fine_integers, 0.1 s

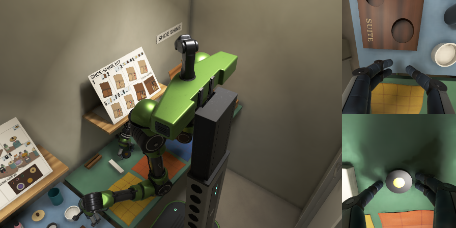R 461 -3 857, 0 0 -100, -4 -100 0, 67, tips 0 -43 145, 12 42 147, -12 41 146. L 276 477 941, 0 5 -100, 99 -12 -1, 27, tips 0 23 145, 12 -21 146, -12 -22 147. Base. Camera -427 843 2240, 41 -64 -66, -84 -54 0
46091,-266,85682,31393,-576,62,6750,0,-4281,14510,1151,4218,14683,-1152,4140,14627,27583,47687,94073,-23271,-20586,-457,2737,0,2293,14529,1152,-2119,14605,-1152,-2189,14663,0,0,0

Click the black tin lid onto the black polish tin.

46082,-264,85621,31399,-567,73,6637,0,-4100,14510,1151,4018,14643,-1152,3995,14627,27586,47670,94079,-23266,-20582,-464,2729,0,2249,14517,1152,-2129,14599,-1151,-2118,14651,1,1,2
